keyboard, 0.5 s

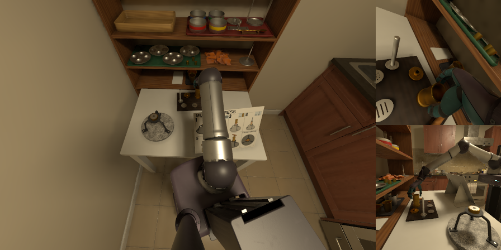R 88 737 801, 0 100 0, -57 0 82, 67, tips 15 6 124, 24 87 125, 6 88 125, -10 40 66, -21 39 60. Base. Camera 835, 0 86 52, 100 0 0

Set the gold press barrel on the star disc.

> x9 thumb -1 4 0 index 0 -5 0 middle 1 -5 0
